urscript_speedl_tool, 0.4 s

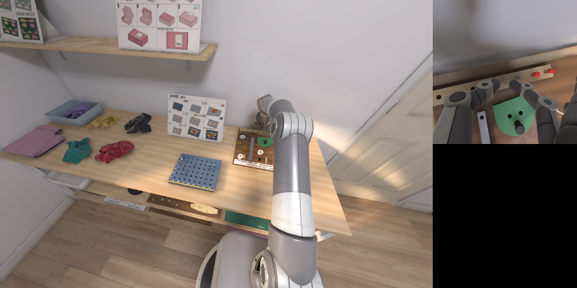R 351 668 812, 28 88 37, 88 -8 -48, 16, tips 0 -21 176, 30 125 157, 0 19 179, -30 124 157. Base. Camera 758, 0 72 69, 100 0 0

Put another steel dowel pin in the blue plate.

speedl(in_tool([-0.003, 0.004, 0.031, -0.03, -0.01, 0.04]), a=5)
rq_move(228)
set_thumb([0.000, 0.000, 0.000])
set_index([0.000, 0.000, 0.000])
set_middle([0.000, 0.000, 0.000])
set_ring([0.000, 0.000, 0.000])
set_base([0.000, 0.000, 0.000])
